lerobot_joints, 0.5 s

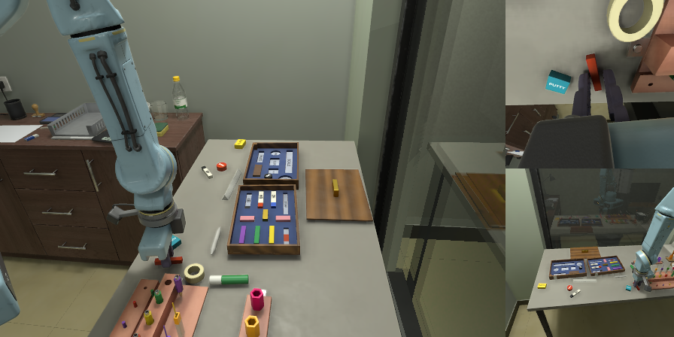R joints 18 47 -3 127 22 7 -5, 427 -140 20, 0 0 -100, -65 -76 0, 17. Torso joints 506. Camera 241 -637 486, 56 66 -50, 74 -67 -6
{"j1.pos": 18.1, "j2.pos": 47.3, "j3.pos": -3.5, "j4.pos": 127.1, "j5.pos": 21.6, "j6.pos": 7.5, "j7.pos": -5.0, "grip.pos": 23, "t1.pos": 506.0}

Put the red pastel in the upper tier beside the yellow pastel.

{"j1.pos": 18.3, "j2.pos": 47.7, "j3.pos": -3.2, "j4.pos": 127.0, "j5.pos": 21.7, "j6.pos": 7.0, "j7.pos": -5.0, "grip.pos": 11, "t1.pos": 505.9}
